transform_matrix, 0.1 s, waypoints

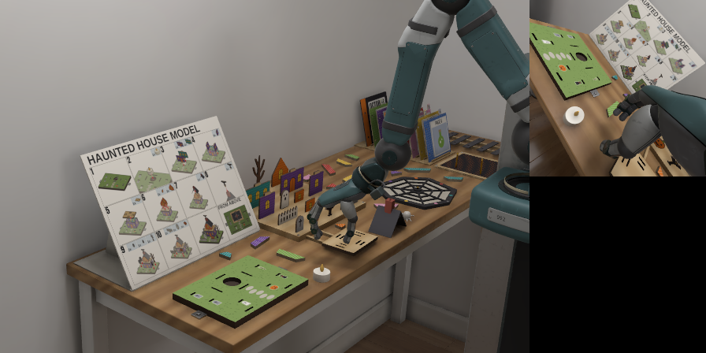R 186 -384 878, 0 0 -100, 28 -96 0, 49, tips 14 15 124, 21 79 125, 4 79 125. Base. Camera 1603 437 1620, -76 -54 -35, -59 81 3
matrix: 0.961 0.278 0.001 0.186 0.278 -0.961 -0.004 -0.384 0.000 0.004 -1.000 0.878; gripper: 0.049; thumb: 0.014 0.015 0.124; index: 0.021 0.079 0.125; middle: 0.004 0.079 0.125
base: 0.000 0.000 0.000

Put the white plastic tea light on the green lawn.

matrix: 0.927 0.375 0.000 0.231 0.375 -0.927 -0.004 -0.374 -0.001 0.004 -1.000 0.873; thumb: 0.015 0.015 0.124; middle: 0.004 0.080 0.125
